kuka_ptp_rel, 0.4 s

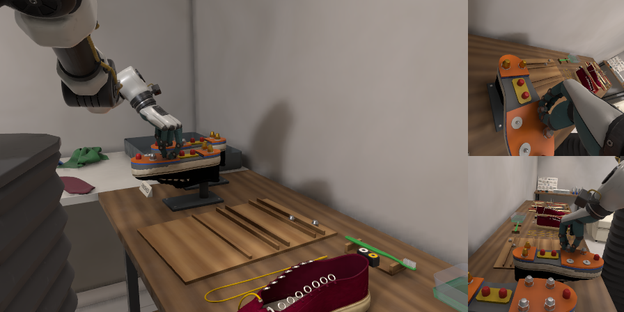R joints 58 -5 29 -35 -105 118, 578 -280 169, 0 0 -100, -46 -89 0, 8, tips 13 33 124, 25 57 126, 6 57 125, -10 42 56, -22 42 51. Torso joints 419. Base. Camera -496 -360 418, 97 -9 -24, -10 -100 -1

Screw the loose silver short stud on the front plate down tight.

PTP_REL {A1 0.93, A2 0.11, A3 -1.85, A4 0.46, A5 -0.01, A6 1.86}
GRIP(0.0)
SET_thumb({thumb_x 2.3, thumb_y 0.3, thumb_z -0.9})
SET_index({index_x -1.2, index_y -1.9, index_z -1.4})
SET_ring({ring_x 0.5, ring_y 1.4, ring_z -0.6})
